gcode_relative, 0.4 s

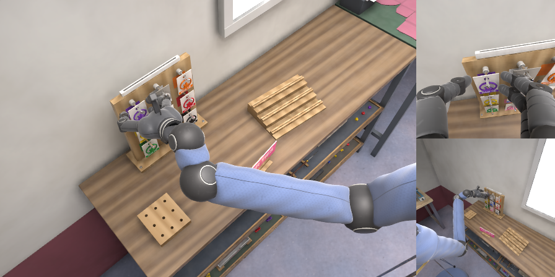R 890 -40 296, 87 -19 -46, -30 -94 -17, 58, tips 0 -41 177, 15 41 178, -15 39 178. Base. Camera 340 300 1069, 37 -41 -83, -79 -61 -5

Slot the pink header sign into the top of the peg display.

G91 G1 X-37.7 Y7.1 Z4.8 A0.0 B0.0 C0.0 S58.8
